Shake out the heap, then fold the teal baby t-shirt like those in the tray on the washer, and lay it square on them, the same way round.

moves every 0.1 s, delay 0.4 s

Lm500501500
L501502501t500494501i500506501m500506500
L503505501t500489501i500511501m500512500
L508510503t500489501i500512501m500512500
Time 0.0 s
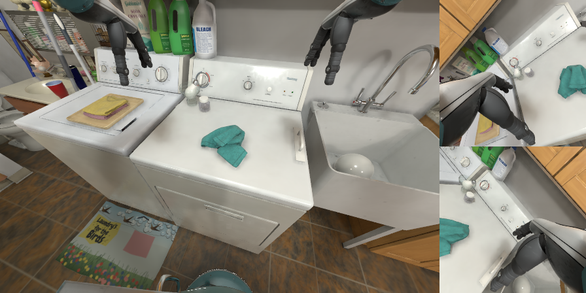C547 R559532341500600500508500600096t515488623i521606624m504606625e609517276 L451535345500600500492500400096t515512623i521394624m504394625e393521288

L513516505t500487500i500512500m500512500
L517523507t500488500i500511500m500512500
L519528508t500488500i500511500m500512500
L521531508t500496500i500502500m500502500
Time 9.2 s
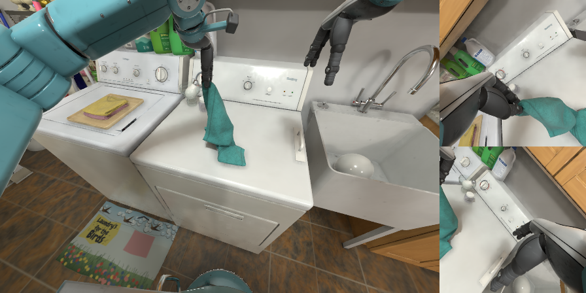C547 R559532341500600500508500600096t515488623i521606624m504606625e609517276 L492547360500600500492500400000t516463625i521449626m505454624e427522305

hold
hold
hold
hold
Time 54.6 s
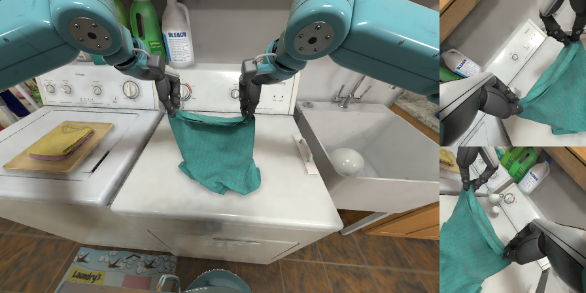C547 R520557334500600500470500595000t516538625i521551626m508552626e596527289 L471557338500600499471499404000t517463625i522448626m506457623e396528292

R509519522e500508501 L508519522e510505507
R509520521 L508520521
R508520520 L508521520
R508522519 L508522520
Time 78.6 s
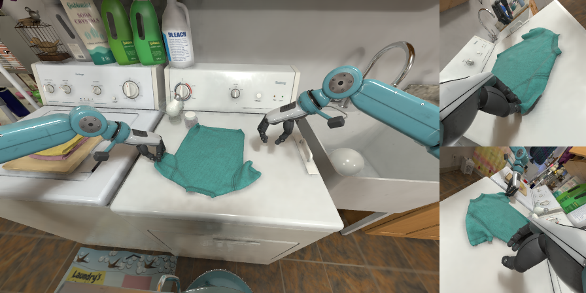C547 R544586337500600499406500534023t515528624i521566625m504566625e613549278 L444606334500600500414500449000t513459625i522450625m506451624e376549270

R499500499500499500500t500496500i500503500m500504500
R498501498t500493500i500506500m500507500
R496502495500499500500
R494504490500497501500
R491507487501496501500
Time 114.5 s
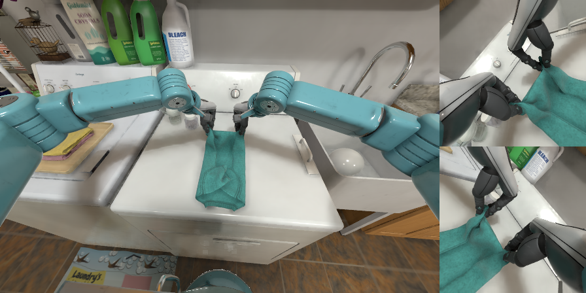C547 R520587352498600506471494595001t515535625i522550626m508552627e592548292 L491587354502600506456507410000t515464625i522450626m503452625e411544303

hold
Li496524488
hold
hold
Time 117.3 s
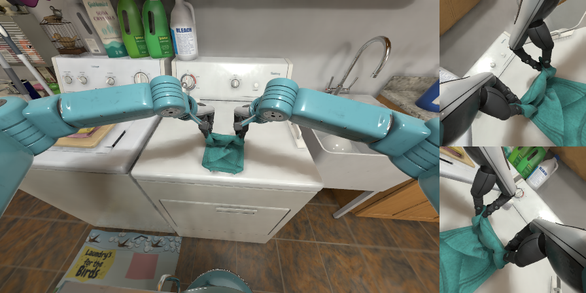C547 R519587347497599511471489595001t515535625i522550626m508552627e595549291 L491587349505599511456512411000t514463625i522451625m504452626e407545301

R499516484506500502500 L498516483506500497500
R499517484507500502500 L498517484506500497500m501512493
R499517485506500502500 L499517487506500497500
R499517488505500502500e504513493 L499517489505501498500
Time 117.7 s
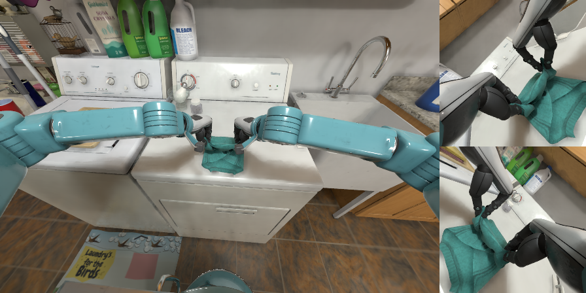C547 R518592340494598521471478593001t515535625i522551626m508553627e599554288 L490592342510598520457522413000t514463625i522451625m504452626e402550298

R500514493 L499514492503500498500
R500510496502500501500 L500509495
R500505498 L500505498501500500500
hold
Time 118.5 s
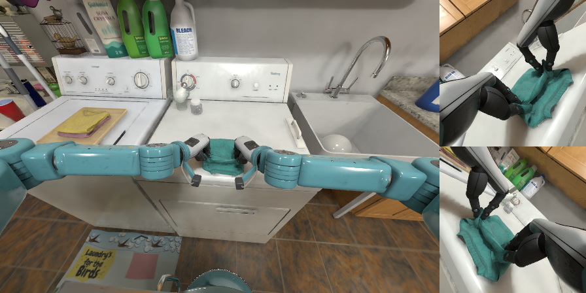C547 R518602333490594533472466590001t515536625i521551626m508553627e603565282 L489602335515594531458534416000t514463625i522451625m505452626e398561292

R500500501
L500500501
hold
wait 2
R500502499t504533485i498480490m497486492 L500501499499500500500t505467485i497521490m500509494
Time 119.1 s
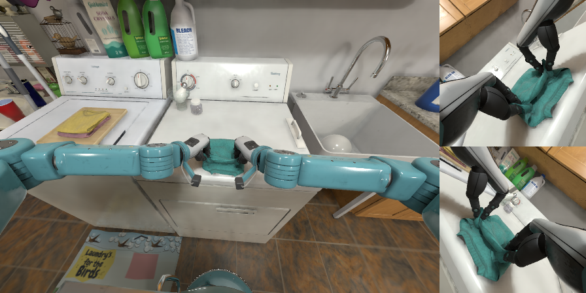C547 R518602333490594532472466590001t515536625i521551626m508553627e603565282 L489602335515594531458534416000t514463625i522451625m505452626e398561292

R500502498498500499500t502518493i499493496m497495495 L500502498498500501500t503482493i499504498m499499497
R500502497497500499500t501500498i500508499m496507497 L500502498497500501500t501500498i499491500m499489499e502494503
R499501498496500499500t501493500i500514501m496512499 L500501498496500502500t501507500i500486501m498488500
R499501497495500498500t501491500i500512499m497511499 L500501497495500503500t501510500i499486498m499486500
R499501497493500498500i500508500 L500501496494500503500i500490499m500492501
R499501496492500498500t500498500i500502499m500501499 L500501495493500503500t500503500i500497499m500497500
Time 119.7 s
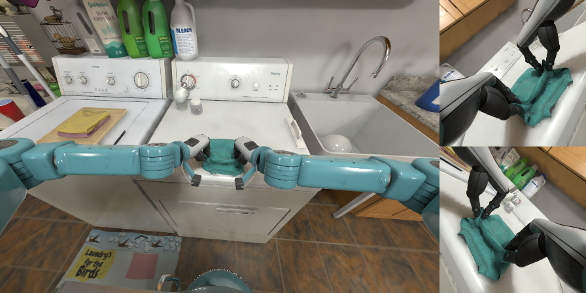C547 R518603332490594531472467590002t514536625i521552626m508553627e602565283 L489603335515594529458533415000t514463625i521450626m506450625e398561293

R499501494492500497500i500499500m501499500 L500501494492500504500
R499501492491500497500 L500501492491500504500i500501500m500501500
R499501490491500497500 L500501490491500504500
R499501488492500497500 L500501489492500504500
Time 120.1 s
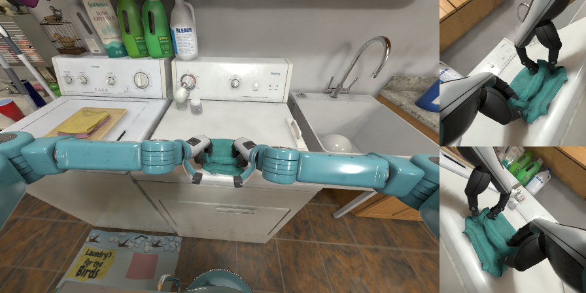C547 R518604331492597524471475592021t515529624i521565625m503566625e601564284 L489603333511597523457525413020t515471624i521435625m504435625e399558294

R499501487493499498500e496493504 L499501487493500504500
R498501487493500498500 L499501486494500503500
R498501486493500498500 L499501486494500503500
R498501486 L500501486
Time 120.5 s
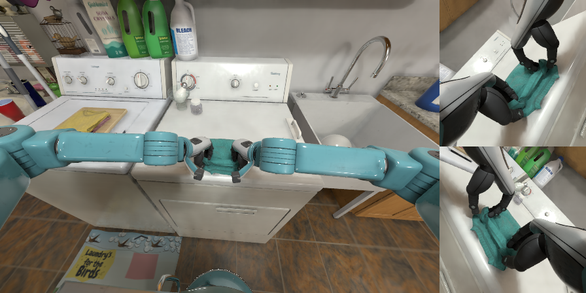C547 R517604327496599511471488595021t515529624i521564625m504565625e599561286 L489604329506599511456512411021t515471624i521435625m504436625e401555296

R499499487 L499500487
R500496489 L499496489
R500492492 L499492492
R500485497 L500485496
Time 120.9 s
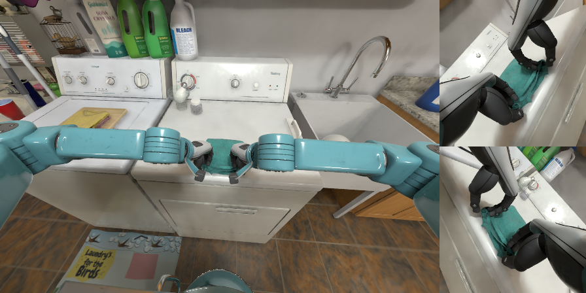C547 R517604321499600501470499595021t515529624i521564625m504565625e598559287 L488604323501600501455501410021t515471624i521435625m504436625e403554297

R500479501 L500479501e500484502
R502479504500498500500 L498478505499502500500
R505481507500496500500 L496481508499504500500
R508483512499495500500 L495483513500505500500
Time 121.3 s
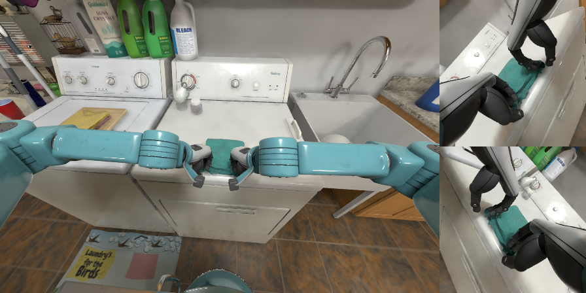C547 R516603316500600500470500595021t515529624i521564625m504565625e598559287 L488603319500600500455500411021t515471624i521435625m504436625e403554297

R509483517500494500500 L495483518500506500500
R509486521500494500500 L494486522500506500500
R509488523500495500500 L495489524500505500500
R508493522500496500500 L495493524500504500500
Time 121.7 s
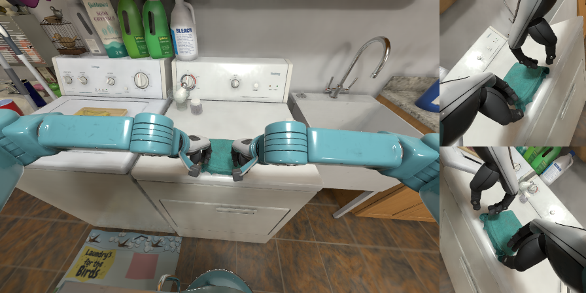C547 R517595318500600500467500595021t515529624i521564625m504565625e599555288 L487595320500600499453500412021t515471624i521435625m504436625e401548297

R506496519500497500500 L497496520500503500500
R503498512 L498498512
L499500504501501500500
hold
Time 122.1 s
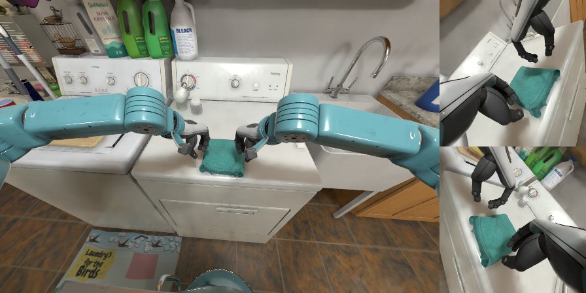C547 R521589326500600500460500592021t515529624i521564625m504565625e602551286 L485589329500600499446500416021t515471624i521435625m504436625e399545296

hold
hold
hold
R500501501500499500500t500494500i500506500m500506500 Lt500506500i500494500m500493500
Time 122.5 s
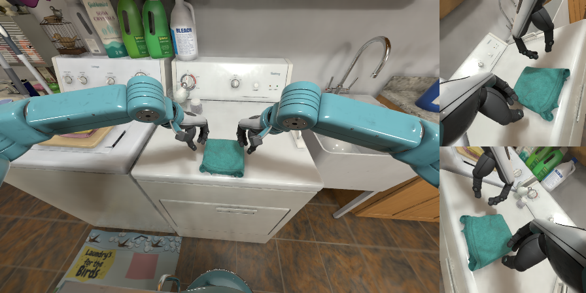C547 R523587331500600500457500590021t515529624i521564625m504565625e602550286 L484587335500600500443500418021t515471624i521435625m504436625e399545296

R500500503500498500500t500488500i500512500m500512500 L500500500501499499500t500512500i500488500m500488500
R499500505501497500500t500484500i500516500m500516500 L499501499502498497500t500516500i500484500m500484500
R497500507501496499500t500482500i500518500m500517500 L498501499503497496500t500518500i500483500m500483500
R496501510501494499500t500482500i500518500m500517500 L498502499504495495500t500517500i500484500m500483500
R496500513502492500500t500482500i500517500m500517500 L497502499505494494500m500489500
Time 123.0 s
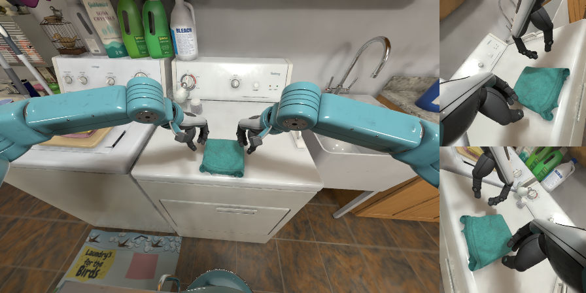C547 R523588331500600500457500590023t515528624i521565625m504566625e602550286 L484588334500600500443500418023t515472624i521434625m504434625e399545296

R495501515502491500500t500485500i500514500m500518500e496497503 L497503499505494492500
R494501516503490499500t500487499i500509500m500514500 L496504499506493491500
R494501516503490499500t500492498i500507499 L496505498507492491500
R495502516502490499500i500504499 L496504498507492491500
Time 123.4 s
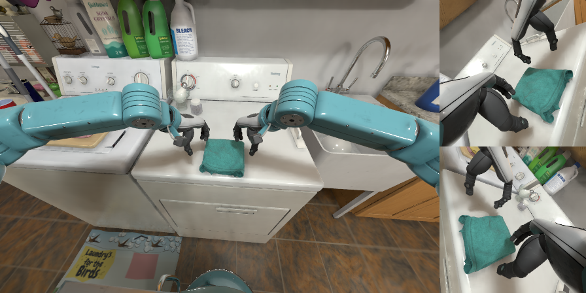C547 R522588335501600501451500587065t515507625i521587625m504587625e601550287 L483588334505600504447507415065t515493624i521413625m504413625e396546294

R494503516502489499500 L497504498507493491500
R493503516503489499500 L497505498507493491500
R494503516503489500500 L497505498507492491500e494512491
R494503515502489500500 L497504498507492491500
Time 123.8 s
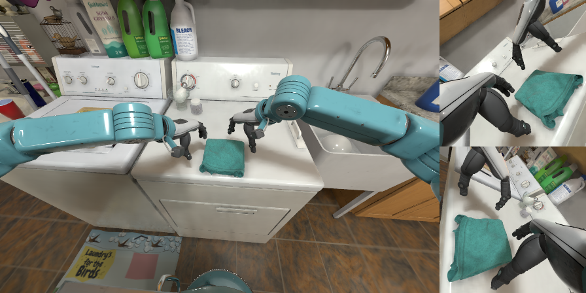C547 R520588341502600505439497579096t515489623i521603625m504606626e599550288 L482589334516598514458520411076t515499624i521408625m504408625e392551290

R494503514502489499500 L498505498507492491500
R494503514503489499500 L498506498507492490500
R494503514503490499500 L498505498507493491500
R494503513503490499500 L498505497508493492500
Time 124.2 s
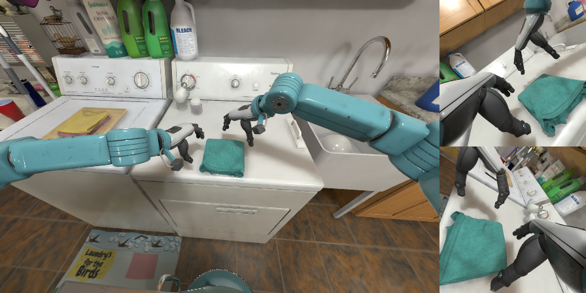C547 R517589348502600508427496568096t515488623i521605624m504606625e595550290 L481591334527593527472534410076t515499624i521408625m504408625e389557286

R494504513503489499500 L499505496510496494500
R494505513503489499500 L499505495513498497500
R492505513503490498500 L499505493514500499500
R492505513503490498500 L500506490514500499500
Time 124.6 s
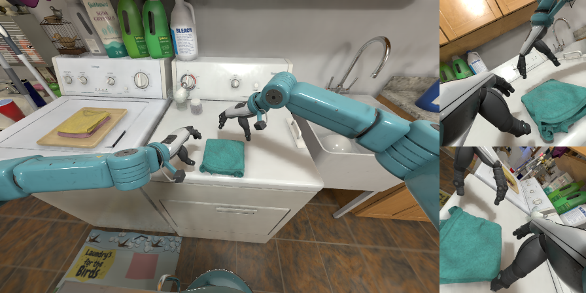C547 R514591354502599512417495556096t515488623i521605624m504606625e591551292 L481593333535585539487546412076t515499624i521408625m504408625e387564282

R492506513503489498500 L500506488514500499500e500515491
R492508513503489497500 L501506487514500499500e501515491
R493509512503490497500 L502507485514500499500e502516490
R493509510503490498500 L503508480514500499500
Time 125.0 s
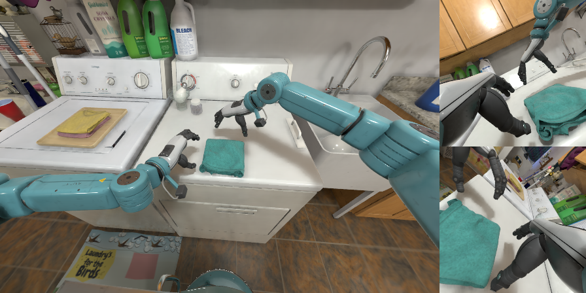C547 R512592360501599516409494542096t515488623i521605624m504606625e584553295 L480594332538575554494561421076t515499624i521408625m504408625e387571277

R495511507503490498500 L507511469514500499500
R496513504503490498500 L510513462513500499500
R498516502502493498500 L509516471511500499500
R499518501 L507518485508500499500
